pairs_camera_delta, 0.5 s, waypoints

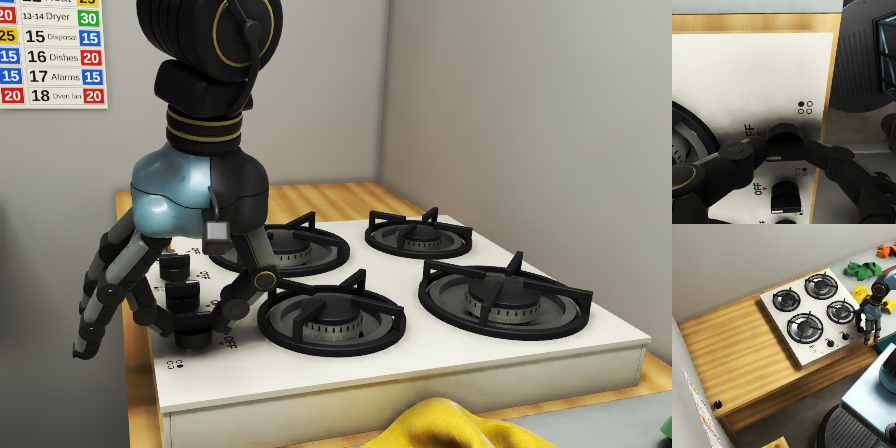R -134 85 615, -14 87 47, -96 -1 -28, 28, tips 0 -26 175, 30 94 177, 0 26 178, -30 94 176. Camera 365, 4 -95 -30

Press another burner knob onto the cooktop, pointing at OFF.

position x=-1 y=+12 z=+4 rotation rx=-0.1 ry=+0.1 rz=-0.1 grip=-15 thumb thumb_x=+0 thumb_y=+35 thumb_z=-18 index index_x=+0 index_y=+0 index_z=+0 middle middle_x=+0 middle_y=-54 middle_z=-33 ring ring_x=+0 ring_y=+0 ring_z=+0
